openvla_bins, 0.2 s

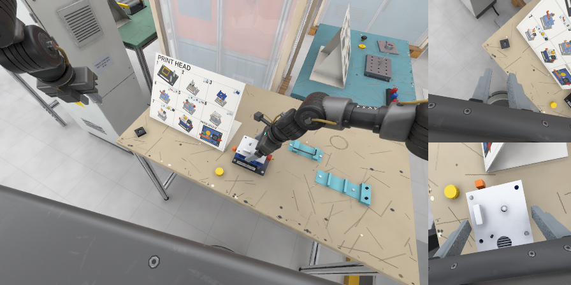R 154 22 747, -38 36 85, 45 -73 51, 102. L -353 -124 552, -6 21 98, 99 -12 9, 27. Base. Head 14 55. Camera 1576, 0 -57 -82

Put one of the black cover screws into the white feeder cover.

128 125 124 128 128 128 237 128 128 128 128 128 128 62 128 128 128 128 128
